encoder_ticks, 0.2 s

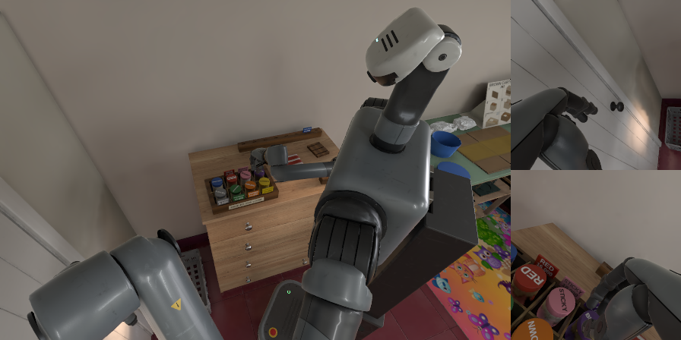R joints -10 28 -35 121 -26 -86 79, 445 -236 126, 11 -7 -99, 76 -63 13, 14, tips 17 31 123, 25 62 125, 6 62 124, -13 40 67. L joints -11 60 49 133 76 -101 17, 397 457 457, 0 0 -100, -100 0 0, 96, tips 17 13 122, 29 -106 123, 6 -107 125, -18 -107 121. Torso joints 927. Base. Camera 116 473 920, 30 -63 -72, -89 -45 2
1933,2370,1651,3426,1749,1071,2948,14,17,31,123,25,62,125,6,62,124,-13,40,67,1925,2734,2603,3559,2911,902,2240,96,17,13,122,29,-106,123,6,-107,125,-18,-107,121,927,0,0,2048

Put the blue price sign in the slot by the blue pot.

1880,2433,1730,3449,1808,1132,2935,14,17,31,124,24,62,125,6,62,125,-13,40,67,1925,2735,2602,3559,2911,902,2241,96,17,13,122,29,-106,123,6,-107,125,-18,-107,121,927,0,0,2048
